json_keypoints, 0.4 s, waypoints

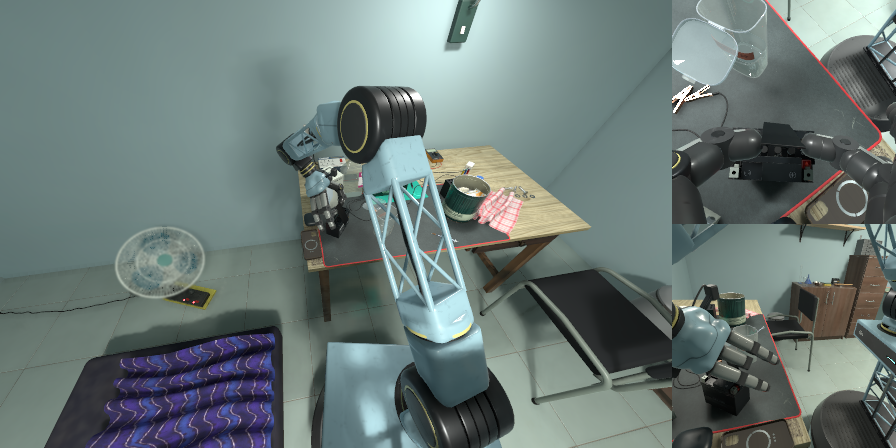R 649 216 884, -27 -60 -75, -91 42 -1, 33, tips 0 -31 158, 30 103 172, 0 25 160, -30 104 172. Base. Head 2 48. Camera 19 206 1498, 67 2 -74, 3 -100 0
{"arm": {"points": [680.8, 288.0, 974.1, 672.6, 205.0, 883.8, 624.6, 226.9, 883.5], "thumb": [0.0, -30.7, 157.6], "index": [30.3, 103.3, 172.2], "middle": [0.0, 25.3, 159.6], "ring": [-30.3, 103.8, 171.6]}, "base": [0.0, 0.0, 0.000], "head": [0.034, 0.839]}

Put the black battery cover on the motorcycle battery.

{"arm": {"points": [675.9, 276.7, 984.5, 670.7, 218.6, 877.9, 636.4, 234.3, 877.7], "thumb": [0.0, -28.3, 156.8], "index": [30.3, 102.9, 172.3], "middle": [0.0, 21.3, 158.1], "ring": [-30.3, 103.5, 171.8]}, "base": [-0.1, 0.0, 0.000], "head": [0.035, 0.839]}
